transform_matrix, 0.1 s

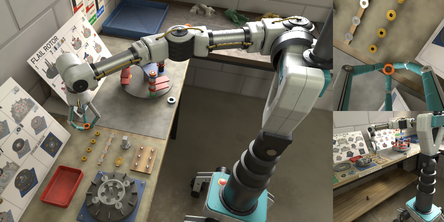R 710 134 816, 0 0 -100, 99 12 0, 23, tips 0 -18 198, 16 9 199, -15 9 199. Base. Camera 234 673 1624, 18 -66 -73, -95 -31 5
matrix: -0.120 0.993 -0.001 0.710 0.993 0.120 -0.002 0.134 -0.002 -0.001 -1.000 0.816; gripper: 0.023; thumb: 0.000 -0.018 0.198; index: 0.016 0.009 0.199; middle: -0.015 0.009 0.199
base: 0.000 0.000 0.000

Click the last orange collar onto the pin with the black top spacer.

matrix: -0.120 0.993 -0.001 0.710 0.993 0.120 -0.003 0.134 -0.003 -0.002 -1.000 0.816; gripper: 0.020; thumb: 0.000 0.008 0.188; index: -0.018 -0.011 0.182; middle: 0.018 -0.010 0.182
